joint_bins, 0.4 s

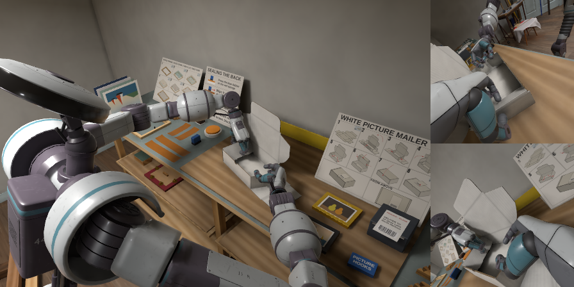R joints 68 51 -70 103 55 -4 87, 731 -44 80, 5 96 -28, 100 -6 -2, 11, tips 25 42 148, 22 99 150, 7 49 79. L joints 93 32 -73 65 102 -81 -77, 811 156 50, 3 10 -99, 27 96 10, 19, tips 24 -31 132, 26 -85 133, 8 -54 89. Torso joints 485. Base. Camera -41 -705 938, 52 64 -57, 73 -68 -9

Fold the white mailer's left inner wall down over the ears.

128 128 128 128 128 128 128 25 128 128 128 128 128 128 128 128 128 141 123 103 141 94 127 148 5 128 125 127 129 131 128 128 128 127 128 128 128 128
